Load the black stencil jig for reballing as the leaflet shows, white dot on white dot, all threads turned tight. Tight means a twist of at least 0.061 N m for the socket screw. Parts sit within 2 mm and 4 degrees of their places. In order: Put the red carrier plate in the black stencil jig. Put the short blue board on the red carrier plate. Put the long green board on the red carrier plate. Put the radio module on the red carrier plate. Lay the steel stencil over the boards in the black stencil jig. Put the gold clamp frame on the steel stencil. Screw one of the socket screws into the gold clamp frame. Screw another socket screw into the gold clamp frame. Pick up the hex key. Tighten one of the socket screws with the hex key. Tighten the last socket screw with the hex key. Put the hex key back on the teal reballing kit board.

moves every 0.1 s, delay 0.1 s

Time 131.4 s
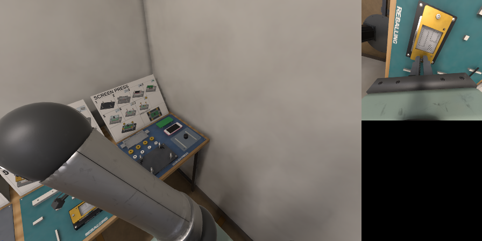C542 R410669315500600500418500557007e455539282

R500499500500554500500
R500499500501555500500
R499499500501555500500
R499499500500551500500
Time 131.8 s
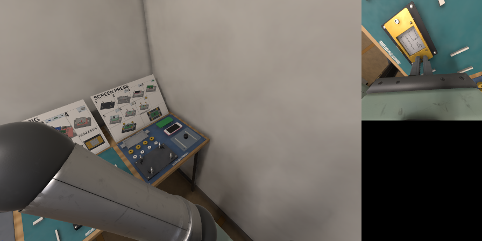C542 R410669315500600500489500599007e452541274

R499499500500531500500
R499499500501510500500
hold
hold
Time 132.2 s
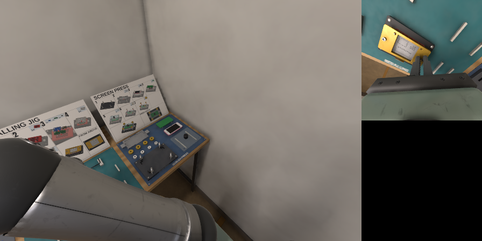C542 R410669315500600500517500599007e451542271

R499499500500476501510
R499499500500452501506
R501500501500444500500
R501500500500444499500
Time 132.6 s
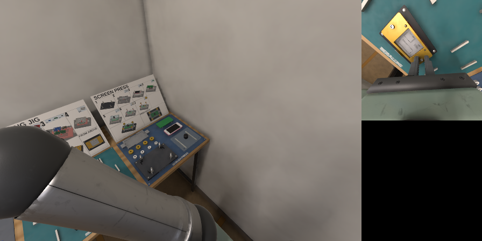C542 R410669315500600501461499592013e453540277

R500500500500445500500
R500500500499445500500
R500500500499445500500
R500500500500445500500
